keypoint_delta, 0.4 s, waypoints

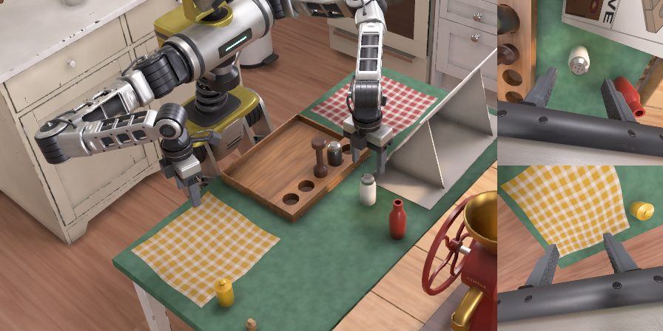R -273 1109 1162, 0 100 -1, 51 -1 -86, 64. L 150 1186 1292, 1 100 0, 72 0 -69, 64. Base. Camera 1320, -8 67 74, 99 12 0

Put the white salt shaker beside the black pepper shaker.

R500500500501500500500500500 L500559501499501501500500502 B500500500
